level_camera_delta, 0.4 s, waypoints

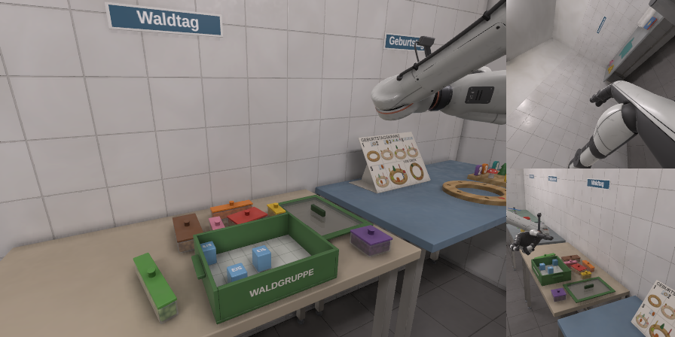R 612 -31 576, 87 -10 48, 49 11 -87, 136, tips 21 -16 175, 33 148 177, 9 149 178, -14 57 94, -30 56 85. Base. Camera 1329, -1 27 96, 100 3 0

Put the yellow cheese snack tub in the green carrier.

R499501502500500500500t500500500i500501500m500500500r500500500l501500500 B608525500
